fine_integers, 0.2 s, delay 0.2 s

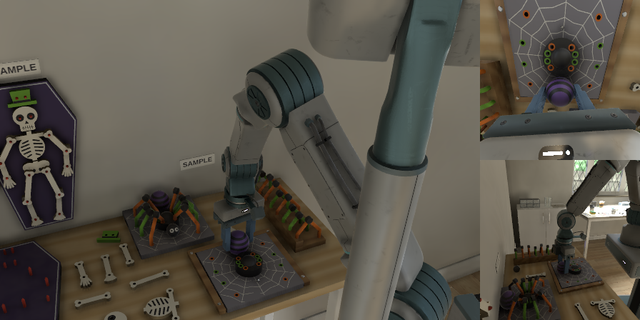R 482 181 47, 1 0 -100, -36 93 0, 54. Base. Camera -430 365 846, 83 -17 -52, -18 -98 2
48231,18080,4729,-5703,30792,39,5378,0,0,0

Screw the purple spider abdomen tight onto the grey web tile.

48200,18051,4581,-9635,29845,36,6578,-23,0,1
